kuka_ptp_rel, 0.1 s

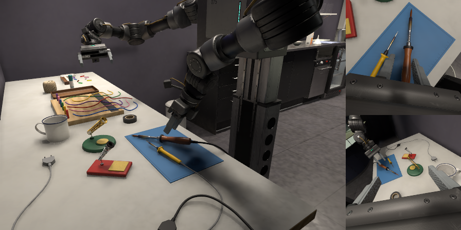R joints 54 56 -43 84 -63 37 -137, 574 -289 259, 18 92 -35, 98 -21 -5, 110. L joints 85 33 -118 122 -35 -33 -81, 454 109 75, 29 -40 -87, -88 -46 -8, 39. Torso joints 831. Camera 837 735 417, -49 -79 -37, -85 53 -2

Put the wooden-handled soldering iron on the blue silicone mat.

L: PTP_REL {A1 2.69, A2 -0.87, A3 0.14, A4 2.61, A5 -3.32, A6 0.14, A7 5.04}
